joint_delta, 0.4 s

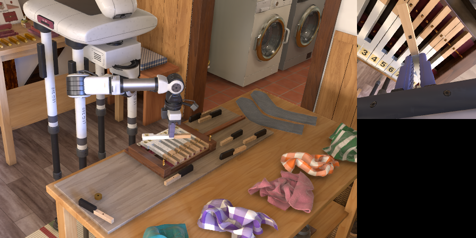R joints 75 109 -74 125 -65 91 -2, 600 -46 116, -1 0 -100, 82 -57 -1, 11. Torso joints 578. Base. Camera 1625 -1131 1043, -58 64 -50, 71 70 7

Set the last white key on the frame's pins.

R578502469464479488811496 B500500500
